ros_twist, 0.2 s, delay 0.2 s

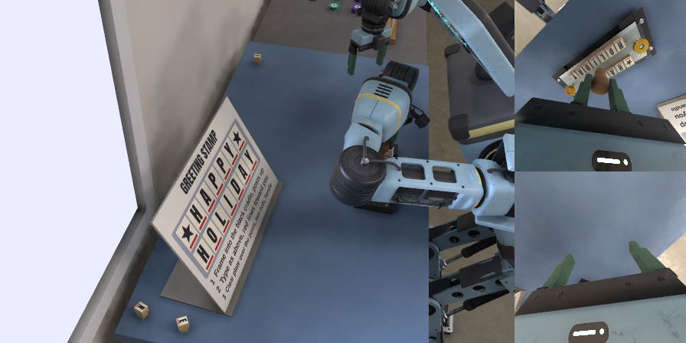R 404 -296 133, 0 1 -100, -73 -69 -1, 100. L 330 37 111, 0 0 -100, 74 68 0, 30. Base. Camera 441 1144 1033, 14 -71 -69, -98 -21 2

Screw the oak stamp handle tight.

right_twist: {linear: {x: 0.000, y: 0.000, z: 0.000}, angular: {x: 0.00, y: 0.00, z: 0.00}}
right_gripper: {position: 0.100}
left_twist: {linear: {x: 0.000, y: 0.000, z: 0.000}, angular: {x: 0.02, y: 0.01, z: -0.08}}
left_gripper: {position: 0.019}
cmd_vel: {linear: {x: 0.000, y: 0.000}, angular: {z: 0.00}}
